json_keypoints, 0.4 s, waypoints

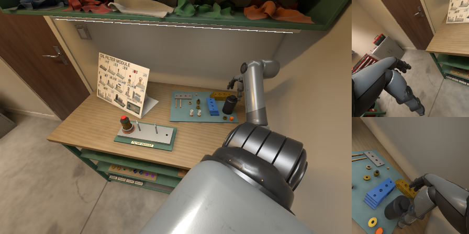R 258 -728 161, 0 1 -100, 77 -63 0, 91, tips 16 -7 124, 28 100 125, 6 100 125, -13 40 66. L 541 272 254, 0 0 -100, -100 0 0, 96, tips 17 13 122, 29 -106 123, 6 -107 125, -18 -107 121. Base. Head -48 48. Camera 102 -59 623, 45 -50 -74, -74 -67 0
{"right": {"points": [257.9, -728.6, 281.1, 215.5, -692.5, 161.2, 301.4, -762.6, 160.9], "thumb": [16.3, -7.1, 123.6], "index": [28.5, 100.3, 125.0], "middle": [5.6, 100.3, 124.8], "ring": [-13.1, 40.2, 66.4]}, "left": {"points": [541.4, 271.9, 374.4, 483.3, 271.8, 254.4, 599.3, 271.8, 254.4], "thumb": [16.9, 12.7, 121.9], "index": [29.1, -106.0, 123.5], "middle": [5.6, -106.9, 124.6], "ring": [-18.0, -107.0, 121.0]}, "base": [0.0, 0.0, 0.000], "head": [-0.839, 0.839]}

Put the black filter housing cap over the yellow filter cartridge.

{"right": {"points": [254.7, -733.4, 275.1, 212.4, -698.0, 154.9, 298.2, -768.1, 155.2], "thumb": [16.4, -7.1, 123.8], "middle": [5.6, 100.5, 124.8], "ring": [-13.5, 40.2, 66.5]}, "left": {"points": [541.8, 273.2, 375.0, 483.6, 273.1, 255.0, 599.6, 273.1, 254.9]}, "base": [0.0, 0.0, -0.001], "head": [-0.832, 0.839]}
